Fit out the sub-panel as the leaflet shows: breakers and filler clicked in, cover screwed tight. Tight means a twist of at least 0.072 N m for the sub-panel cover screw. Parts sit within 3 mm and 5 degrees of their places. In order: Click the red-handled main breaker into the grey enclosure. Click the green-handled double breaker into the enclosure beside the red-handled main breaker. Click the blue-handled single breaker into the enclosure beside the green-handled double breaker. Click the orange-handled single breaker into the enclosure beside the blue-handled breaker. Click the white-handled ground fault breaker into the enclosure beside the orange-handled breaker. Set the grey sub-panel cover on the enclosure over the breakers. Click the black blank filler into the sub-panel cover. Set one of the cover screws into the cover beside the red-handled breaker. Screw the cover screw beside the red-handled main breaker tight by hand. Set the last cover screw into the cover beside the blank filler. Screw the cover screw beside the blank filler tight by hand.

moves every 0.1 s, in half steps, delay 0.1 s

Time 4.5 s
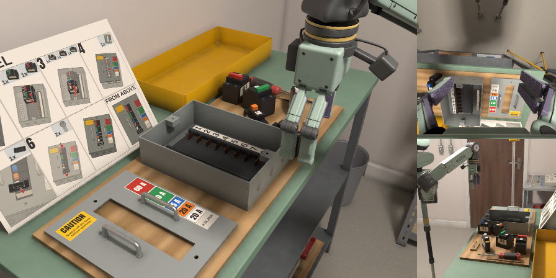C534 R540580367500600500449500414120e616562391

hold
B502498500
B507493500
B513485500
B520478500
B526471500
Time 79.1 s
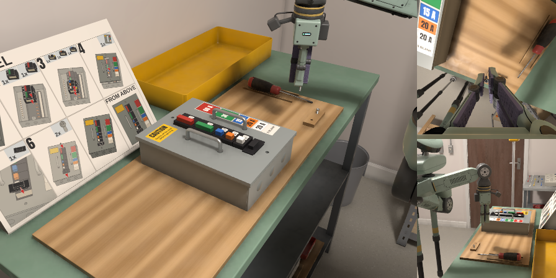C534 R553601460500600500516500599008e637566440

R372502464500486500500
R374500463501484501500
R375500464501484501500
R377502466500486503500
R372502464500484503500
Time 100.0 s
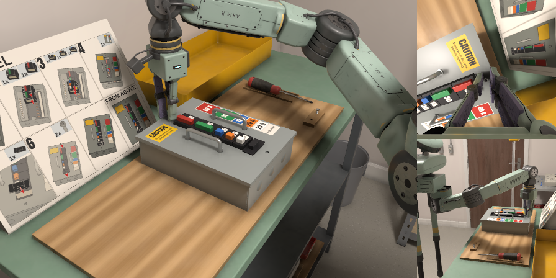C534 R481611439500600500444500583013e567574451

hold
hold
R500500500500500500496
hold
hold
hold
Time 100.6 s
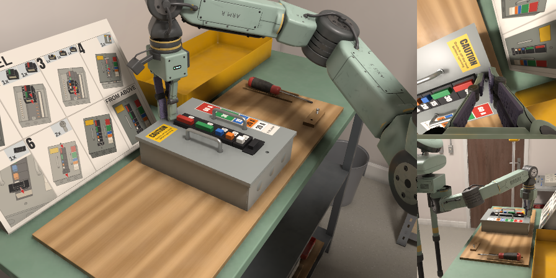C534 R481611439500600500443500582008e567574451

R500500503500526500500
R499500504500572500500
R497500506501608499500
R497500506501618499500
R500500506501618501500
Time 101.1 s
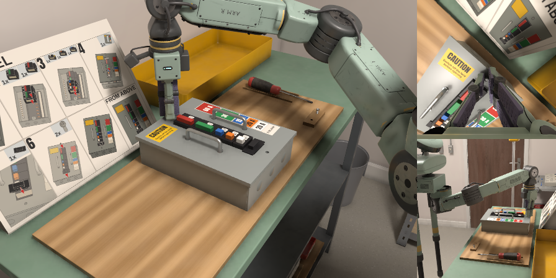C534 R480611439501600500495500600008e568571450

R501500507501622501500
R501500504500570500504
R499500499500474500500
R499500496500406500500
R499500493500382500500
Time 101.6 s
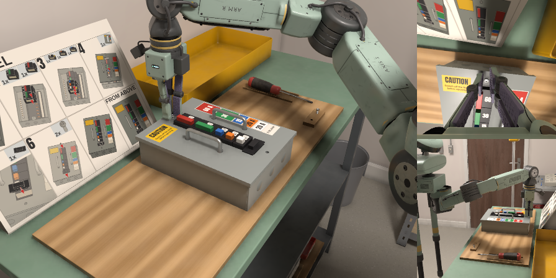C534 R480611440500600500537500593013e569567449

R499500493500378500500
R501500493501380501500
R501502496500406500496
R501500499500454500500
R500500500500486500500
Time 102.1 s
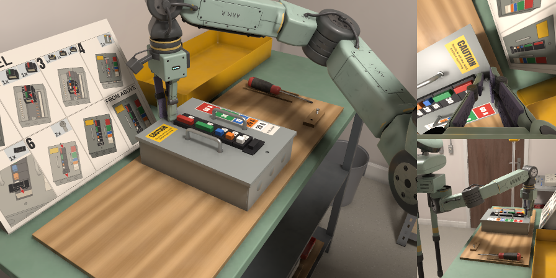C534 R481611439500600500445500584011e567573451

hold
R500500503500528500500
R499500504500574500500
R499500507501606499500
R499500507501620499500
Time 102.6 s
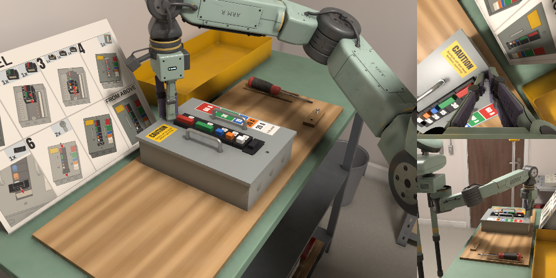C534 R480611439500600500474500597009e567572450

R501500507500620500500
R503500506500620500500
R501500504500570500504
R499500499501476499500
R499500496500406500500
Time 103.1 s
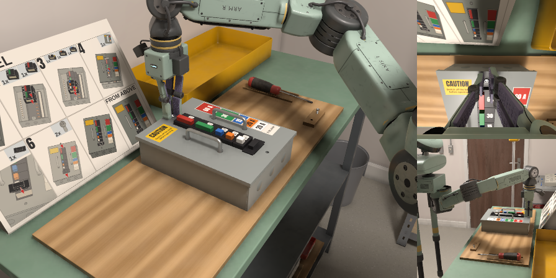C534 R481611440500600500554500584011e569566448

R499500493500382500500
R500500492501380501500
R501500493501378501500
R501500496500408500496
R501500499499454499500
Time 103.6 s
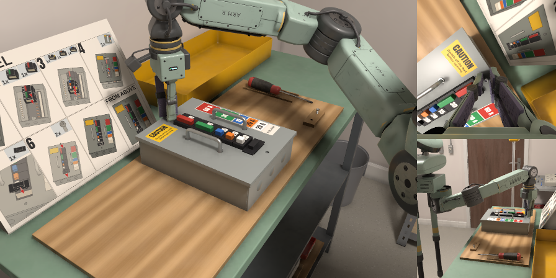C534 R481611439500600500453500588013e568572450

hold
hold
R499500501500526500500
R499500504500574500500
R499500507500608500500e504484496
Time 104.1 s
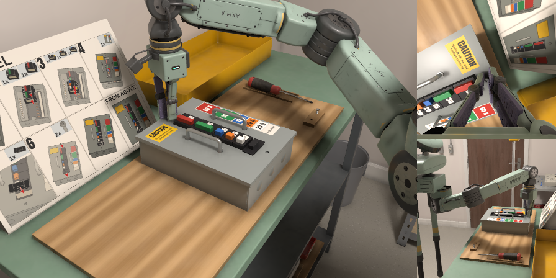C534 R481611439500600499455501590008e567573451

R499500507501616499500
R501500507501618499500
R503500506501620501500
R501500504501568501504
R499500499500474500500
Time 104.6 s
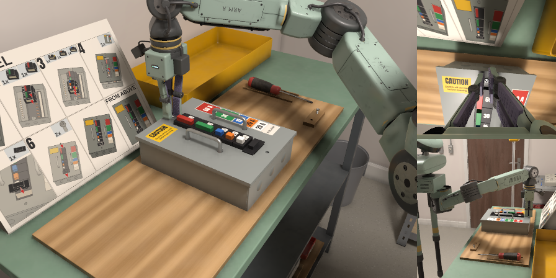C534 R481611440499600500555500584008e569568449

R499500496501406499500
R499500493501384499500
R500500492500378500500
R501500493500380500500
R501500496500404500496
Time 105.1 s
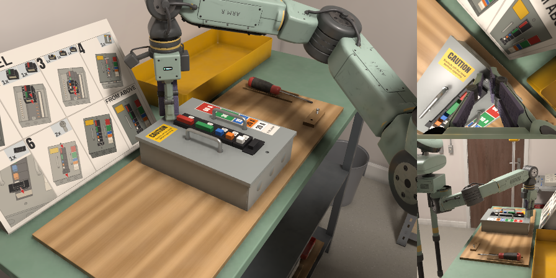C534 R480611439500600500472500596013e568572450

R500500497500452500500
R500500500
hold
R500500503500528500500
R499500504500574500500
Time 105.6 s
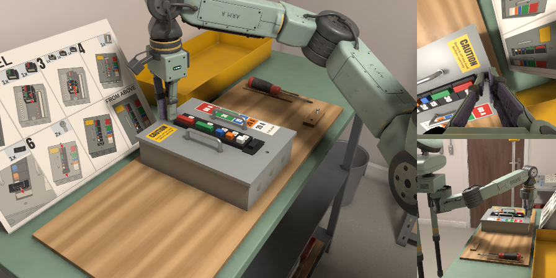C534 R481611438500600500445500583008e567574451

R499500507500606500500
R499500507500620500500
R501500507500622500500
R501500507500622500500
R501500504501568499504
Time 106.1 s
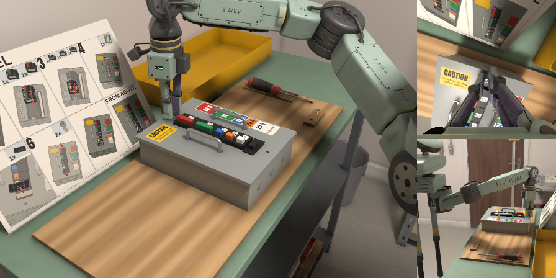C534 R480611440500600500538500592008e569569449

R499500499501474499500
R499500496500406500500
R499500493500384500500
R500500492500380500500
R501500493500378500500
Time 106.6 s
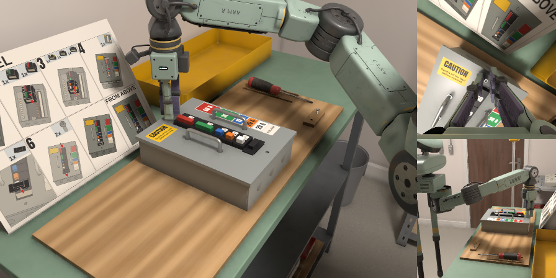C534 R480611439500600500494500600013e568570450

R501502496500404500500
R501500499500454500500
hold
hold
R500500500500500500500
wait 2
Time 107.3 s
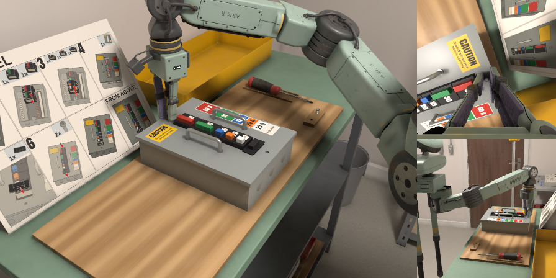C534 R481611439500600500443500582013e567574451

R500500500500500500496
hold
hold
hold
R499500501500526500500
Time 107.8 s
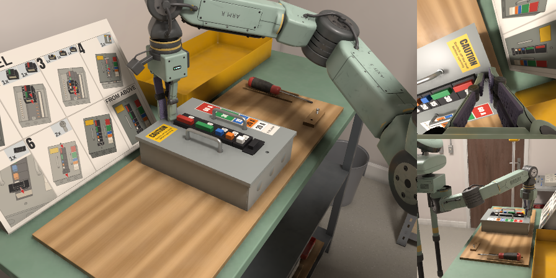C534 R481611438500600500443500582009e567574451

R499500504500574500500
R499500507500608500500
R499500507500616500500
R501500507500620500500e506480494
R501500507500620500500
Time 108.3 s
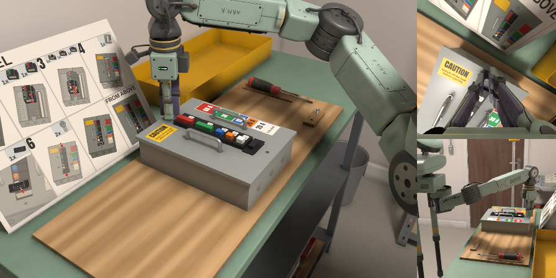C534 R480611440500600500517500599009e568570450

R501500504501568499504
R499500499501474499500
R499500496500406500500
R499500493500382500500
R501500493501378501500
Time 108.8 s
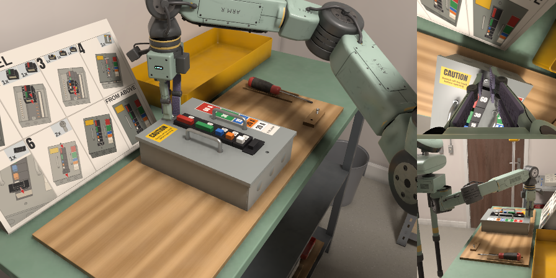C534 R480611440500600500516500599013e568569449

R500500492500380500500
R501500496500404500496
R500502497500454500500
R500500500500488500500
hold
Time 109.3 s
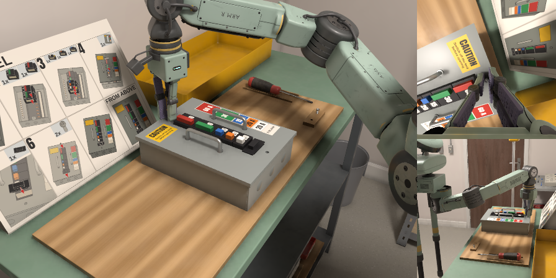C534 R481611438500600500444500583009e567574451

R500500503500526500500
R499500504500572500500
R499500507500608500500
R499500507500620500500
R501500507500618500500
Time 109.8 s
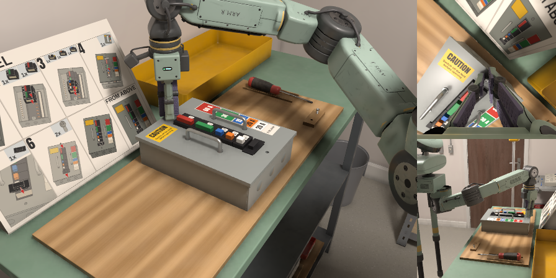C534 R480611439500600500496500600008e567572450

R503500506500618500500
R501500504501568499504
R499500499501476499500
R499500496500408500500
R499500493500384500500
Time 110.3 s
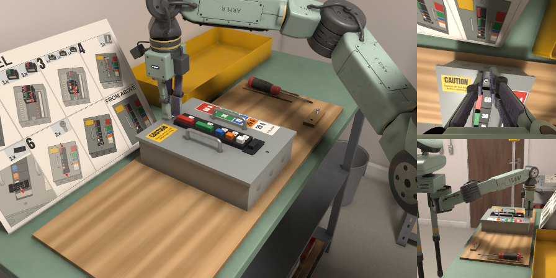C534 R480611440500600500537500593013e569568449

R500500494500378500500
R500500492500376500500
R501500496500404500496
R501500499500452500500
hold
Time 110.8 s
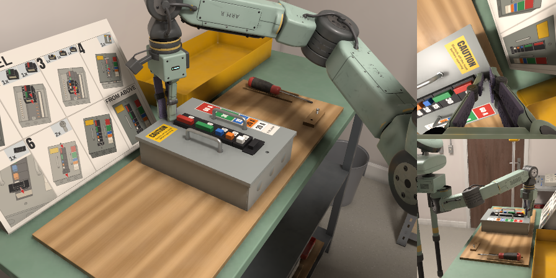C534 R481611439500600500445500584010e567574451

hold
R500500503500528500500
R499500504500574500500
R499500507500608500500
R499500507500618500500
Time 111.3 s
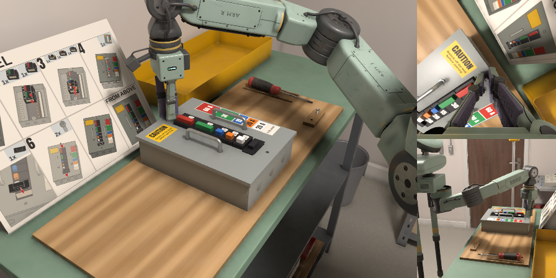C534 R480611439500600499474501597008e567573450

R501500507501620499500
R501500507501622499500e507478493
R501500504503566500504
R499500499501474501500
R497500494500406500500
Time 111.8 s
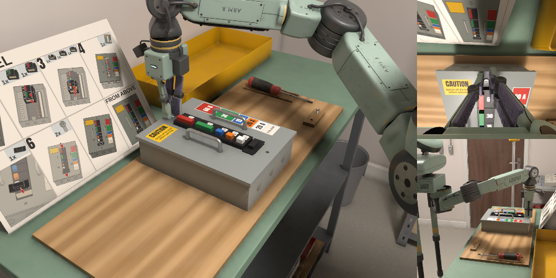C534 R481611441500600500553500585012e569568449

R499500493500382500500
R500500494500382500500
R501500493500378500500
R500500494500404500496
R500500497500452500500
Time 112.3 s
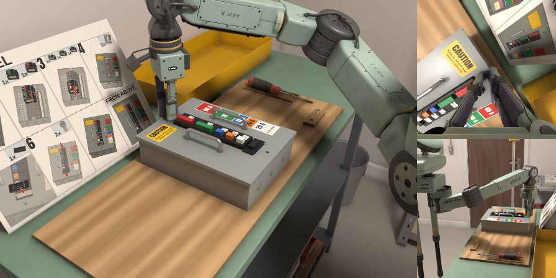C534 R480611439500600500453500589013e567573451

R501500499500488500500
hold
R500500503500526500500
R500500506500572500500
R499500507500608500500
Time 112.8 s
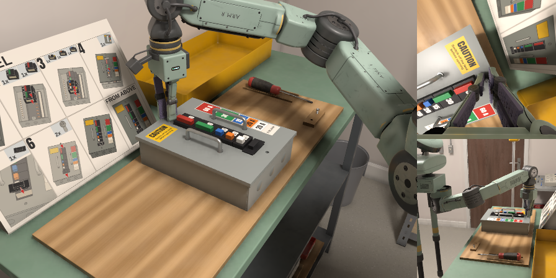C534 R480611439500600500455500589009e567574451

R500500508501620499500
R501500507501620499500
R503500506500618500500
R501500504500568500504
R500500500500476500500
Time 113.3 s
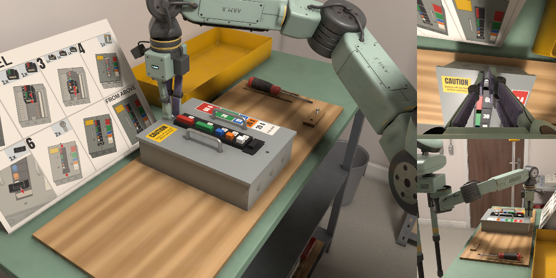C534 R481611440500600500554500584009e569568449

R499498496500406500500
R499500493500382500500
R499500493500382500500
R500500492500378500500
R501500496500404500500
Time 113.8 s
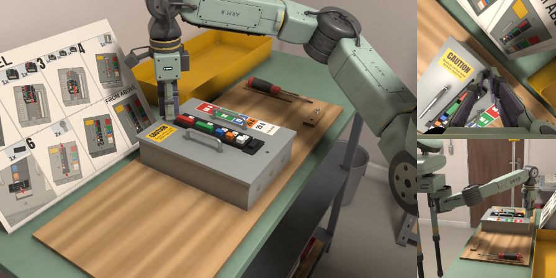C534 R480611439500600499473501596013e567572450

R501502499500452500500
hold
hold
R500500500500500500500
hold
hold
R500500500500500500496
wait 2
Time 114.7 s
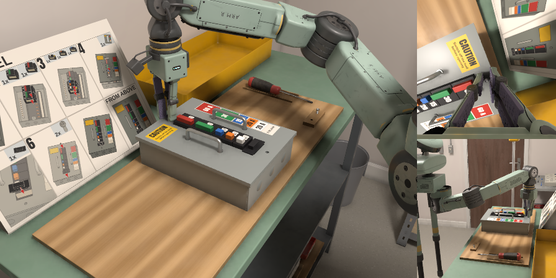C534 R480612439500600500444500583012e567574451

hold
R500498503501526501500
R499498504501572501500
R497498506500608500500
R499498507500620500500
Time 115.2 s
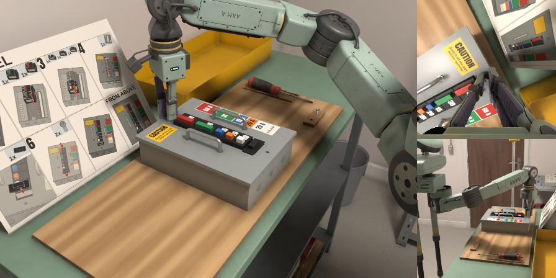C534 R480612439500600500463500593008e567573451

R501498507500622500500
R501498507500622500500
R501498504501570499504
R499498499501474499500
R497498494500406500500
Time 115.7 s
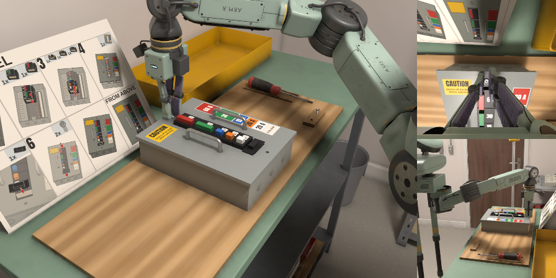C534 R481611440500600500556500583009e569567449

R499500493500380500500
R500502494500380500500
R501502493500378500500
R501502496500406500496
R503500497500450500500
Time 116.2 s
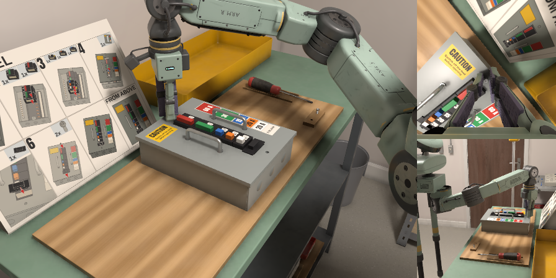C534 R480611439500600500463500593013e567573450

hold
hold
R499498501500528500500e497504500
R499498504500574500500
R499500507500608500500
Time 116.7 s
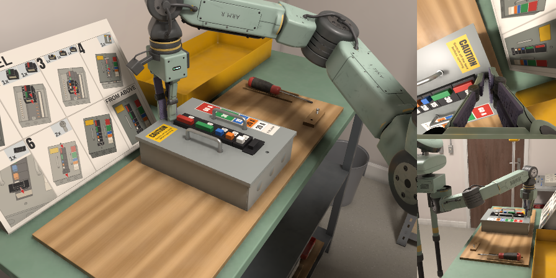C534 R481611439500600500449500586008e567575451

R499500507500618500500
R501500507500618500500
R501500507501618499500
R501500504501570499504
R499498499500476500500
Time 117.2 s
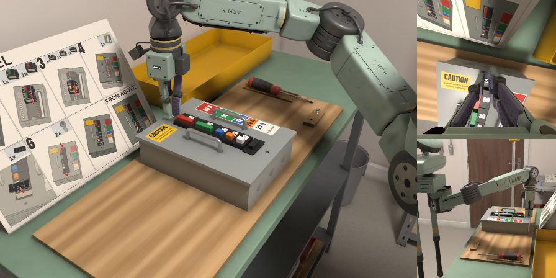C534 R480612440500600500548500588008e569569449

R499500496500406500500
R499500493500382500500
R500500492500380500500
R501500493500378500500
R501500496500406500496
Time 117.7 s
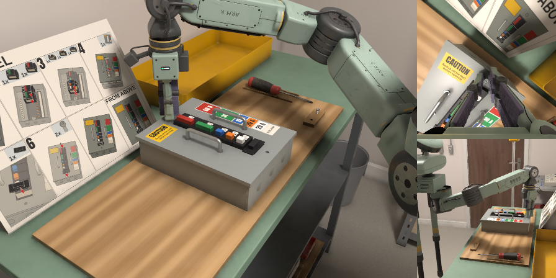C534 R480611439500600500483500598012e567573450

R501500499500454500500
hold
hold
R499500501500526500500
R499500504500572500500
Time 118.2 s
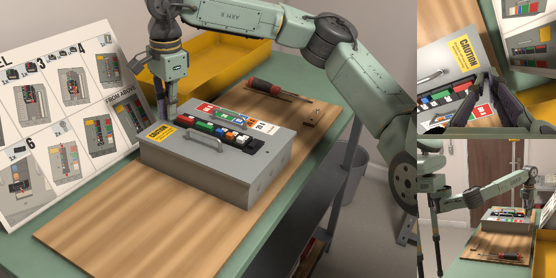C534 R481611438500600500443500582009e566575451

R499500507500608500500
R499500507500620500500
R501500507500618500500
R501500507501620499500
R501500504501568499504
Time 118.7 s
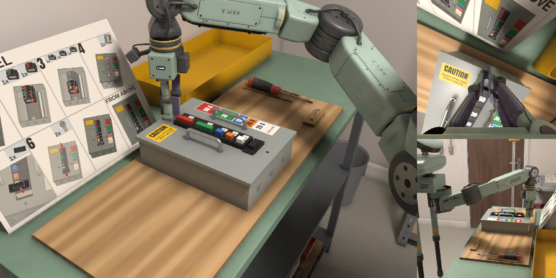C534 R480611440500600499528501596009e568570450

R499500499503476500500
R497500494500406500500
R499500493500382500500
R501500493500380500500
R501500493500382500500
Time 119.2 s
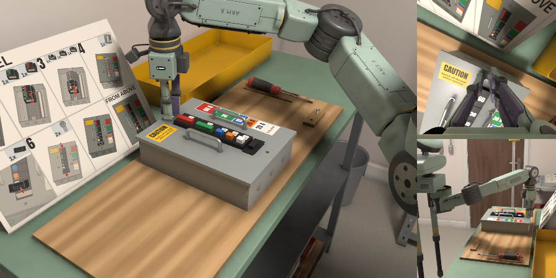C534 R480611440500600500504500600013e568571450

R501500496500408500496
R501502499500450500500
hold
hold
R500500503500528500500
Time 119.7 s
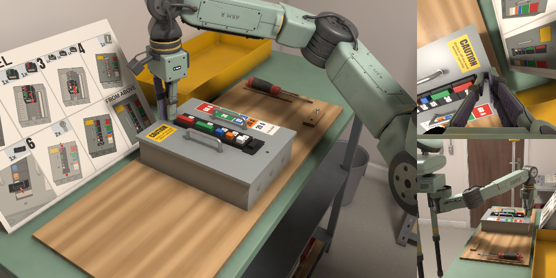C534 R481611438500600500443500582009e567575451

R499500504500574500500
R499500507500606500500
R499500507500618500500
R501500507500620500500
R501500507501622499500
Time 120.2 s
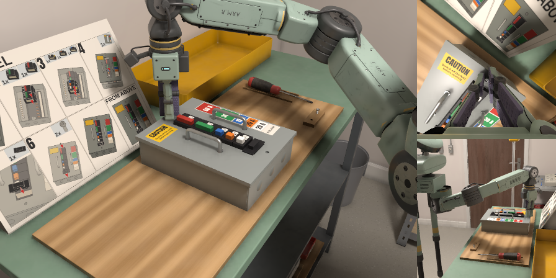C534 R480612440500600499506501600008e568571450

R501498504501568499504
R499498499500474500500
R497498494500406500500
R499502493500382500500
R500502492501380501500
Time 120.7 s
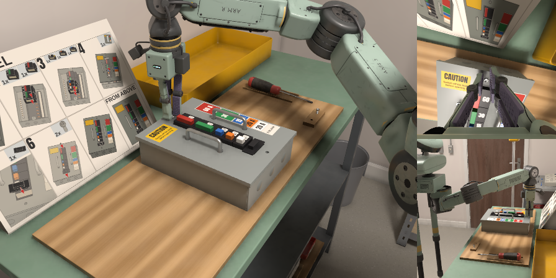C534 R480611440500600500527500596013e568570449

R501500493500382500500
R501498496500406500500
R501500499500452500500
hold
R500500500
